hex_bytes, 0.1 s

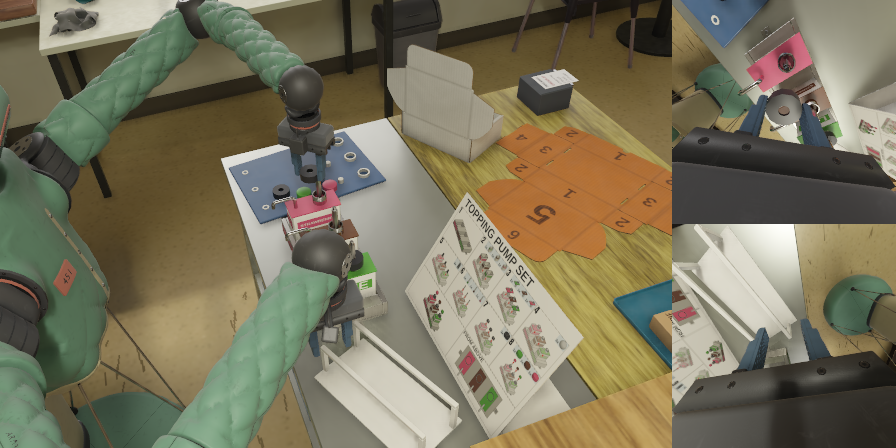R -62 881 657, 0 100 0, -95 0 -32, 46. L -108 849 1096, -1 100 0, 91 0 -42, 45. Camera 1082, -4 68 74, 100 6 0

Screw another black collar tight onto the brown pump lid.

80580280080080080095772C8D282380880C6279F0
